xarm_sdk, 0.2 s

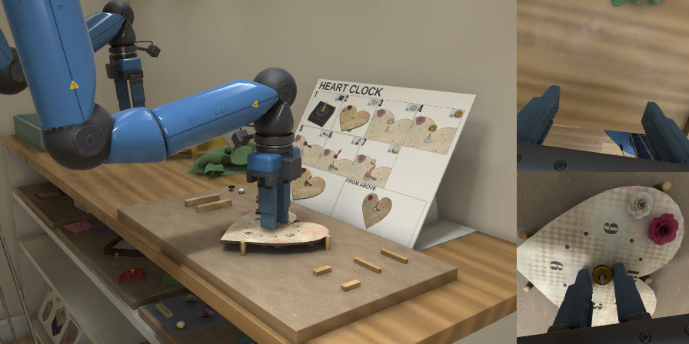R 424 -353 60, 0 0 -100, 100 1 0, 27. L 601 213 192, 7 -5 -100, -35 -94 3, 94. Base. Camera -329 -886 384, 77 58 -25, 60 -80 -1
right.set_servo_cartesian([423.6, -353.1, 60.0, 179.8, 0.0, 90.3])
right.set_gripper_position(244)
left.set_servo_cartesian([601.3, 212.5, 191.5, 178.6, -4.5, -20.1])
left.set_gripper_position(850)
base.move(0.0, 0.0, 0.0)

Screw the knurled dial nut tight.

right.set_servo_cartesian([424.7, -352.1, 60.7, 179.8, 0.0, 115.8])
left.set_servo_cartesian([601.3, 212.6, 191.5, 178.6, -4.5, -20.1])
base.move(0.0, -0.1, 0.0)
